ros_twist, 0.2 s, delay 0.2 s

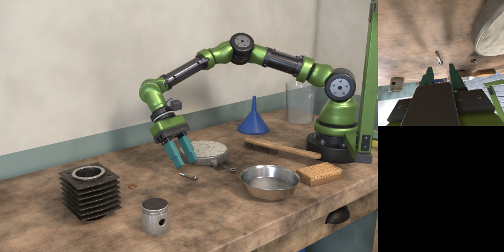R 428 222 50, -49 37 -79, -60 -80 0, 40. Camera 250 1325 509, 14 -94 -31, -99 -14 -2

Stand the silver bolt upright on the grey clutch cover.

twist: {linear: {x: -0.015, y: 0.018, z: -0.072}, angular: {x: 0.00, y: 0.00, z: 0.12}}
gripper: {position: 0.030}
